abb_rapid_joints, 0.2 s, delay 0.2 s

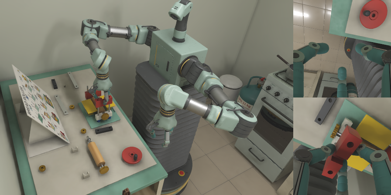R joints 101 17 -99 105 -111 98 -33, 441 -22 980, -1 0 -100, -1 -100 0, 25, tips 0 -21 147, 16 11 147, -17 11 147. L joints 111 78 -95 127 -120 124 -42, 339 379 1042, 0 0 -100, 66 -75 0, 54, tips 0 35 146, 30 -18 146, -30 -17 146. Torso joints 366. Base. Camera 827 930 1847, -44 -64 -63, -86 50 9
T_ROB_R: MoveAbsJ [101.0,17.4,-99.1,105.4,-111.0,98.1,-32.9], vmax, fine, tool0;
T_ROB_R: g_MoveTo 24.5;
T_ROB_R: Set_thumb [0.0,-21.3,147.4];
T_ROB_R: Set_index [16.1,11.1,146.8];
T_ROB_R: Set_middle [-16.6,11.1,147.1];
T_ROB_L: MoveAbsJ [111.5,78.2,-95.2,127.5,-120.2,124.1,-41.7], vmax, fine, tool0;
T_ROB_L: g_MoveTo 54.1;
T_ROB_L: Set_thumb [0.0,35.1,146.4];
T_ROB_L: Set_index [30.3,-17.6,146.4];
T_ROB_L: Set_middle [-30.4,-17.5,146.4];
Set_torso [366.3];
Set_base [0.0,0.0,0.0];

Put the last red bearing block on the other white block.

T_ROB_R: MoveAbsJ [100.5,17.3,-99.4,105.4,-111.3,97.7,-32.6], vmax, fine, tool0;
T_ROB_R: g_MoveTo 9.8;
T_ROB_R: Set_thumb [0.0,-4.3,140.1];
T_ROB_R: Set_index [9.2,0.0,142.2];
T_ROB_R: Set_middle [-10.2,0.1,142.5];
T_ROB_L: g_MoveTo 54.6;
T_ROB_L: Set_thumb [0.0,35.5,146.1];
T_ROB_L: Set_index [30.4,-17.6,146.3];
T_ROB_L: Set_middle [-30.5,-17.5,146.3];
Set_base [0.1,0.0,0.0];
